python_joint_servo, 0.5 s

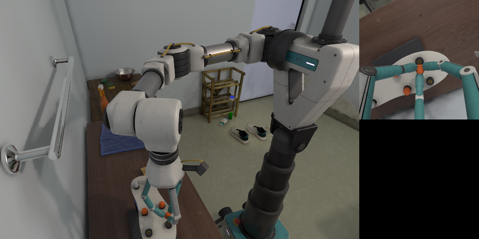R joints 87 0 -88 65 -94 90 -155, 526 170 211, 0 0 -100, 77 64 0, 11, tips 0 -10 199, 11 7 199, -10 7 199. Torso joints 435. Base. Camera 585 476 701, -24 -81 -54, -96 29 0
arm.servo_j([1.521, -0.006, -1.536, 1.139, -1.640, 1.578, -2.698])
arm.gripper.move(0.011)
arm.move_thumb(0.000, -0.010, 0.199)
arm.move_index(0.011, 0.007, 0.199)
arm.move_middle(-0.010, 0.007, 0.199)
torso.move(0.435)
base.move(0.000, 0.000, 0.000)

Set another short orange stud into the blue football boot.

arm.servo_j([1.484, -0.007, -1.559, 1.132, -1.662, 1.540, -2.761])
arm.gripper.move(0.000)
arm.move_thumb(0.000, 0.001, 0.195)
arm.move_index(-0.006, -0.002, 0.192)
arm.move_middle(0.007, -0.003, 0.192)
